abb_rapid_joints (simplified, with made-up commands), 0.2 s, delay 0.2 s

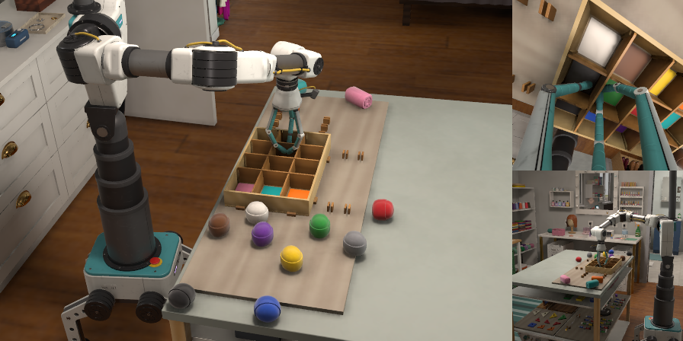R joints 102 25 -115 87 -80 71 -21, 537 -39 45, -2 -2 -100, -18 -98 2, 12, tips 0 -18 199, 6 8 197, -5 8 196. Torso joints 325. Base. Camera 668 -1788 1158, -11 82 -56, 99 10 -4
MoveAbsJ [102.0,24.8,-114.7,87.3,-80.3,71.2,-20.5], v10, fine, tool0;
g_MoveTo 11.9;
Set_thumb [0.0,-18.1,199.3];
Set_index [6.0,8.1,196.7];
Set_middle [-4.5,7.6,196.2];
Set_torso [325.0];
Set_base [0.0,0.0,0.0];

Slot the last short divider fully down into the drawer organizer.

MoveAbsJ [103.1,25.3,-114.0,87.6,-79.4,72.3,-20.9], v40, fine, tool0;
g_MoveTo 50.6;
Set_index [36.6,13.9,201.6];
Set_middle [-35.6,13.4,200.5];
Set_base [-0.1,-0.1,0.0];
